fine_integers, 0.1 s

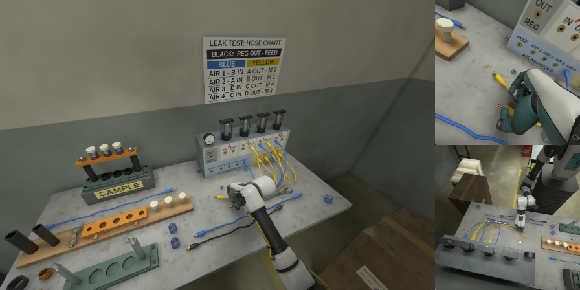R 472 -268 881, 0 21 -98, 100 -2 0, 18, tips 17 23 107, 17 70 108, 6 44 74, -10 40 66, -21 39 59. Base. Head -22 33. Camera 83 -37 1500, 77 -31 -56, -38 -93 1
47221,-26818,88130,-21330,-20855,-2286,1835,1699,2346,10678,1686,6988,10782,633,4372,7408,-993,3978,6604,-2117,3920,5923,0,0,0,-3847,5779

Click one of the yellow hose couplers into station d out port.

47206,-26786,85181,-21348,-20864,-2306,1835,1658,2296,10702,1682,6992,10777,634,4383,7341,-999,3971,6606,-2089,3899,5931,1,-12,3,-3849,5787
